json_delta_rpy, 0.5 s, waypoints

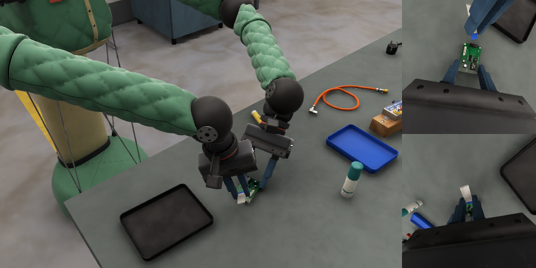R 1024 -164 49, 25 21 -95, -68 -65 -33, 16. L 1007 -90 18, 10 -64 -76, -99 -16 0, 44. Camera 1306 -580 637, -53 55 -65, 74 68 -2

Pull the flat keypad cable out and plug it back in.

{"right": {"position": {"x": 0.0, "y": 12.0, "z": 6.6}, "rotation": {"roll": -11.8, "pitch": -12.9, "yaw": 13.6}, "grip": 0.11}, "left": {"position": {"x": 0.7, "y": -0.3, "z": -2.9}, "rotation": {"roll": 0.2, "pitch": 0.0, "yaw": 0.0}, "grip": 0.31}}
